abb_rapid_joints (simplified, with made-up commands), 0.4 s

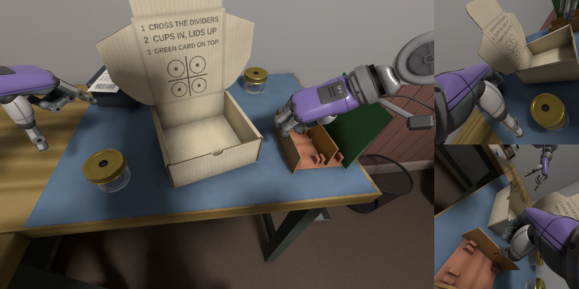R joints 77 76 -48 118 107 -57 -63, 454 -219 92, 38 6 -92, 1 100 7, 15, tips 15 32 124, 23 62 125, 6 62 125, -10 41 66. L joints 76 77 -38 126 81 -58 7, 472 228 152, 21 -7 -98, -77 61 -21, 72, tips 15 12 123, 16 -105 124, 6 -43 75, -10 -40 66. Torso joints 439. Base. Camera 161 -10 396, 66 -9 -75, -13 -99 0
T_ROB_R: MoveAbsJ [76.6,76.1,-48.2,118.0,106.6,-56.8,-63.5], v10, fine, tool0;
T_ROB_R: g_MoveTo 15.4;
T_ROB_R: Set_thumb [14.9,31.7,124.0];
T_ROB_R: Set_index [23.4,62.2,125.1];
T_ROB_R: Set_middle [6.1,61.9,125.3];
T_ROB_R: Set_ring [-9.9,40.6,65.6];
T_ROB_L: MoveAbsJ [75.9,77.0,-37.6,125.8,81.4,-58.0,7.4], v10, fine, tool0;
T_ROB_L: g_MoveTo 71.6;
T_ROB_L: Set_thumb [15.1,12.3,123.0];
T_ROB_L: Set_index [15.6,-105.3,123.8];
T_ROB_L: Set_middle [6.1,-43.4,74.6];
T_ROB_L: Set_ring [-9.9,-39.8,66.0];
Set_torso [438.7];
Set_base [0.0,0.0,0.0];

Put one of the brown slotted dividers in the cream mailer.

T_ROB_R: MoveAbsJ [74.6,76.3,-48.9,117.6,106.3,-55.1,-65.0], v20, fine, tool0;
T_ROB_R: g_MoveTo 15.6;
T_ROB_R: Set_thumb [14.7,31.6,124.0];
T_ROB_R: Set_index [23.2,62.6,125.6];
T_ROB_R: Set_middle [6.1,62.1,125.3];
T_ROB_R: Set_ring [-10.5,40.6,65.2];
T_ROB_L: g_MoveTo 71.5;
T_ROB_L: Set_thumb [15.0,12.0,123.1];
T_ROB_L: Set_index [15.5,-105.5,124.2];
T_ROB_L: Set_middle [6.3,-43.6,74.6];
T_ROB_L: Set_ring [-9.8,-39.8,65.9];
